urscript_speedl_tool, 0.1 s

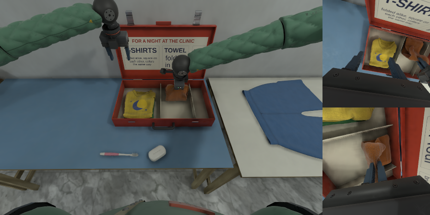R 92 550 610, 1 93 37, 0 -37 93, 9. L -202 376 630, 0 99 14, 100 0 0, 72. Base. Head 0 50. Camera 686, 0 77 64, 100 0 0

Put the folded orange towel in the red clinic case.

speedl(in_tool([-0.002, -0.085, 0.024, 0.00, 0.00, 0.00]), a=5) # right
rq_move(244) # right
speedl(in_tool([0.000, 0.000, 0.000, 0.00, 0.00, 0.00]), a=5) # left
rq_move(88) # left
set_base([0.000, 0.000, 0.00])
set_head([0.00, 0.00])
